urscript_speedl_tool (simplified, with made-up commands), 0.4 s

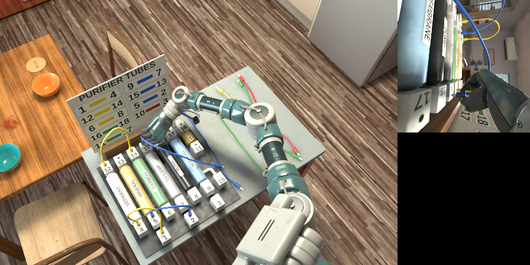R -210 1206 667, -75 66 -2, -14 -19 -97, 0, tips 12 39 122, 16 60 126, 6 45 63, -10 43 56, -22 42 51. Base. Camera 2092, 0 87 50, 100 1 0

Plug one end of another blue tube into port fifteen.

speedl(in_tool([-0.009, 0.006, -0.007, 0.00, 0.00, 0.00]), a=5)
rq_move(255)
set_thumb([0.000, 0.000, 0.000])
set_index([0.000, 0.000, 0.000])
set_middle([0.000, 0.000, 0.000])
set_ring([0.000, 0.000, 0.000])
set_little([0.000, 0.000, 0.000])
set_base([0.000, 0.000, 0.000])
